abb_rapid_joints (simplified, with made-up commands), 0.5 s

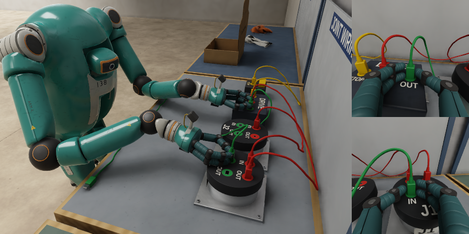R joints 35 35 -23 100 -17 -49 145, 662 -264 98, 98 -10 -18, -9 -99 5, 18, tips 0 -17 143, 12 19 146, -12 19 145. L joints 41 -2 -16 83 -43 -46 137, 684 71 88, 98 9 -17, 8 -100 -2, 17, tips 0 17 143, 12 -18 145, -12 -17 145. Torso joints 476. Base. Camera 719 -854 539, -28 82 -49, 95 32 -1
T_ROB_R: MoveAbsJ [34.7,34.9,-22.8,99.8,-16.8,-48.8,144.6], v10, fine, tool0;
T_ROB_R: g_MoveTo 18.4;
T_ROB_R: Set_thumb [0.0,-16.6,143.0];
T_ROB_R: Set_index [11.5,19.1,145.6];
T_ROB_R: Set_middle [-11.5,18.7,145.4];
T_ROB_L: MoveAbsJ [41.4,-2.2,-16.3,82.7,-43.4,-46.3,137.2], v10, fine, tool0;
T_ROB_L: g_MoveTo 17.4;
T_ROB_L: Set_thumb [0.0,16.9,143.0];
T_ROB_L: Set_index [11.5,-17.9,145.0];
T_ROB_L: Set_middle [-11.5,-17.4,145.1];
Set_torso [476.4];
Set_base [0.0,0.0,0.0];

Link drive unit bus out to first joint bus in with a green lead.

T_ROB_R: MoveAbsJ [32.1,36.6,-22.9,106.4,-15.9,-53.1,143.4], v60, fine, tool0;
T_ROB_R: g_MoveTo 19.1;
T_ROB_R: Set_thumb [0.0,-16.7,142.9];
T_ROB_R: Set_index [11.5,19.2,145.5];
T_ROB_R: Set_middle [-11.5,19.9,145.9];
T_ROB_L: MoveAbsJ [37.8,-2.3,-18.6,90.1,-42.3,-50.5,134.0], v60, fine, tool0;
T_ROB_L: g_MoveTo 19.4;
T_ROB_L: Set_thumb [0.0,16.7,142.8];
T_ROB_L: Set_index [11.5,-18.0,145.0];
T_ROB_L: Set_middle [-11.5,-21.7,146.0];
